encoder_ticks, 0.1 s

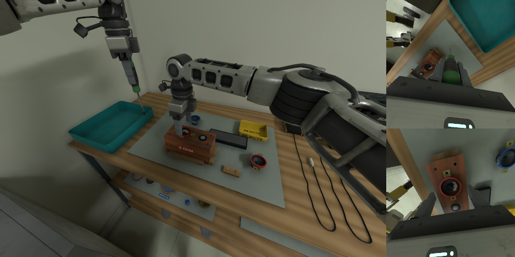R joints 94 -1 -90 58 93 -92 -10, 512 38 985, 1 -1 -100, 93 -36 1, 76. L joints 120 21 -114 50 -61 98 128, 567 210 1143, 1 -1 -100, 97 23 1, 29. Torso joints 412. Base. Head 0 40. Camera 125 1 1294, 77 1 -64, 1 -100 0
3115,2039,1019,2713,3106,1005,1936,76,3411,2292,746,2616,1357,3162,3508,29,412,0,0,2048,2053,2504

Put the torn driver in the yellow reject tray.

3107,2039,1016,2715,3100,1012,1937,76,3411,2292,746,2615,1357,3162,3507,0,412,0,0,2048,2053,2504
